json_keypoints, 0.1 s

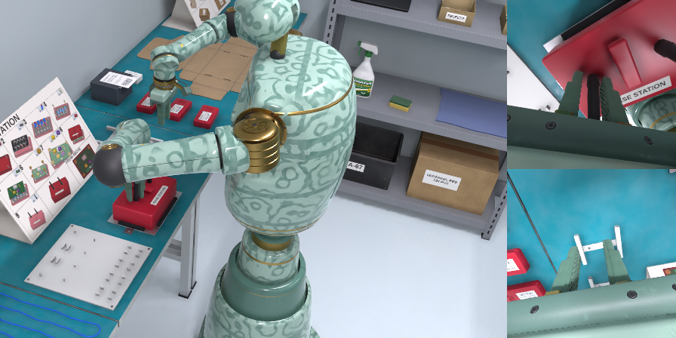R 413 -251 130, 0 -1 -100, 12 99 0, 30. L 398 74 77, -1 0 -100, -75 -66 0, 24. Base. Camera -62 1336 1226, 8 -79 -61, -98 -18 10
{"right": {"points": [412.3, -250.4, 249.7, 409.6, -276.0, 129.8, 415.7, -226.1, 129.6]}, "left": {"points": [398.5, 74.1, 196.6, 381.3, 59.9, 76.7, 414.2, 88.8, 76.5]}, "base": [0.0, 0.0, 0.000]}

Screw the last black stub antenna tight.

{"right": {"points": [412.2, -250.3, 249.9, 409.5, -275.9, 130.0, 415.6, -226.0, 129.8]}, "left": {"points": [398.2, 74.5, 224.2, 381.0, 60.2, 104.2, 413.9, 89.2, 104.1]}, "base": [0.0, -0.3, 0.000]}
